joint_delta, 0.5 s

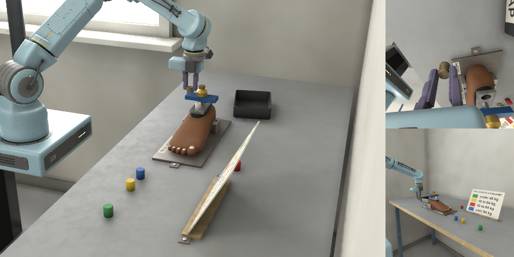R joints -61 45 -58 94 20 77 60, 543 228 93, 0 0 -100, 100 0 0, 20. Torso joints 429. Camera 1025 -1303 667, -27 87 -41, 95 31 2

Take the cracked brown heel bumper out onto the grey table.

R463548518554596418511492
